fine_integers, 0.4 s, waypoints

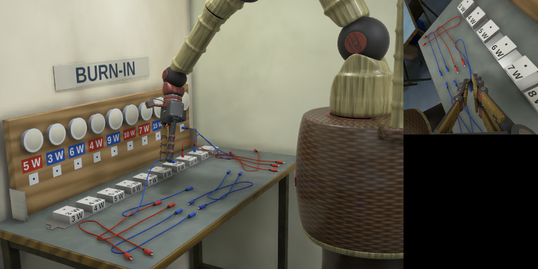R 612 -156 907, 1 46 -89, 58 -72 -37, 10. Base. Camera 238 1284 1309, 17 -96 -22, -98 -17 -3
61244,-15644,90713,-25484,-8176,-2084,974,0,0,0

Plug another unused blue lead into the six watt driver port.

66793,-16318,90623,-23206,-4278,-10294,0,9,-10,2
